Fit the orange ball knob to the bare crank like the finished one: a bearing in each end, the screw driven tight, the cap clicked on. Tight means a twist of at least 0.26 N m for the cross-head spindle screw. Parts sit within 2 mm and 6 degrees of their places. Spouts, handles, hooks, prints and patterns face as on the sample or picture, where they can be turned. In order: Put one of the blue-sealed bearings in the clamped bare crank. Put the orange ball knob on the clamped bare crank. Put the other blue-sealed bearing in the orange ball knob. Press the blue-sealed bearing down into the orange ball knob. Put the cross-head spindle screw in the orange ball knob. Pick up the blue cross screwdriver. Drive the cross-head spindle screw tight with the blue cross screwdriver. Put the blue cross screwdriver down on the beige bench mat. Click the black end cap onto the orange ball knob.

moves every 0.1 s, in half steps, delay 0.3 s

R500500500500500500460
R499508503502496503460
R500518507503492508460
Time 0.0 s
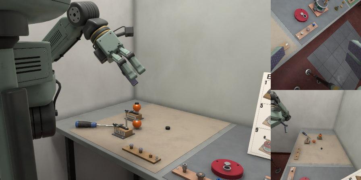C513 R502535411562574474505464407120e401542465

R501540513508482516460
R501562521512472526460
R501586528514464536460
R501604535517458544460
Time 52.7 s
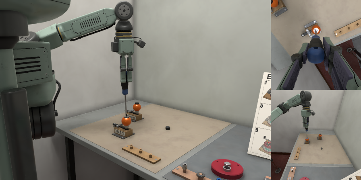C513 R490544480501600501531500405029e408516460

R500500500500490500500e502496499
R502500499
hold
hold
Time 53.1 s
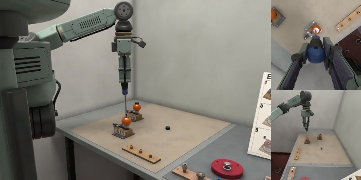C513 R490544480501600501508501400029e408516460

hold
R501504502498530501500
R500506504498562501500e503498501
R500508504498586501500e502496499
R500508504498600501500e499496498
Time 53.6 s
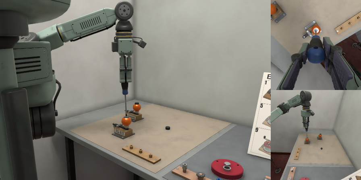C513 R490544480501600501519501402029e408516460

R502508503500610500500e501504502
R502508503500604500500e500500500
R502508503500582500500e501504502
R501508502498554501500
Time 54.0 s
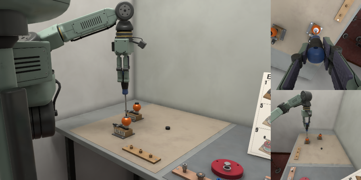C513 R490544481500600500454500411029e408516461

R501508502500540500500
R501508502500538500500e498504501
R501508502500536500500e496488493
R501508502500540500500e498494497
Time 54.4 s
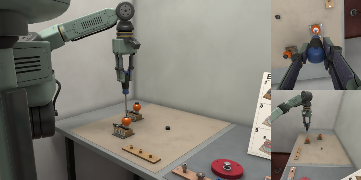C513 R491544481500600500417500444029e409516461

R501508502500552500500
R501508502500560500500e503510505
R501508502500540500500
hold
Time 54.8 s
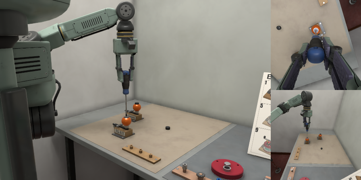C513 R491544481500600500405500469029e409515461

hold
R500502500500498500500
R500498500500496500500
R500492500500494500500
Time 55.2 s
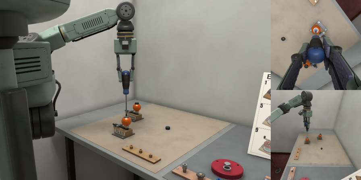C513 R491544482500600500400500497029e410516461

R500488500500488500500
R500492500500466500500
R498496501500438500500
R497498499500414500500e490462478
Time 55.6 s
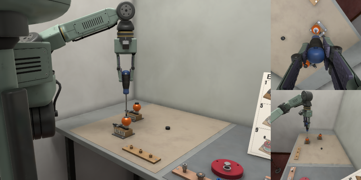C513 R491543482500600500400500493029e410515461

R496498498500398500500
R496500498500390500500e491470479
R496500498500390500500e493486490
R498500497500386500500e497500499
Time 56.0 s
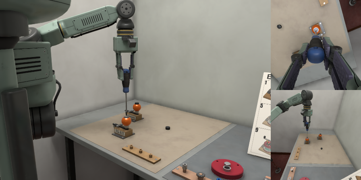C513 R491542482500600500411500455029e409511458

R500500496500390500500e499498498
R501500497500388500500e499500498
R501498497500386500500e500506504
R501500497500390500500e501502502
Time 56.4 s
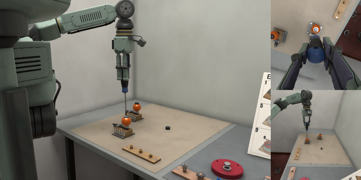C513 R490542481500600500473500404029e407506455

R502500496500390500500e500500500
R502500496500386500500e501502502
R503500498500390500500e501496497
R503500498500386500500e503498501
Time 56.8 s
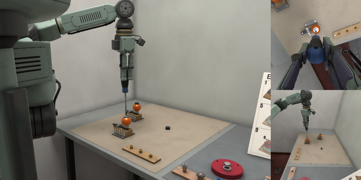C513 R490542480500600500551500414029e407507455

R503498498500388500500e503506505
R504500500500388500500e504502502
R504502502500386500500e504502502
R504500502500388500500e503498501
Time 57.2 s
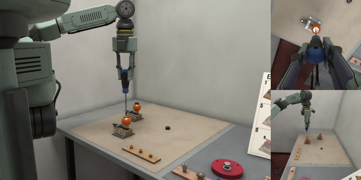C513 R491542480500600500598500481029e407506455

R501498502500388500500e503498501
R501500502500390500500
R502500503500392500500e501484490
R502500503500402500500e502494496
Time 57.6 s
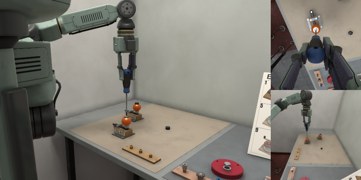C513 R492542480500600500580500559029e408507456

R501504502500424500500
R500508500500456500500
R500508500
R500510500
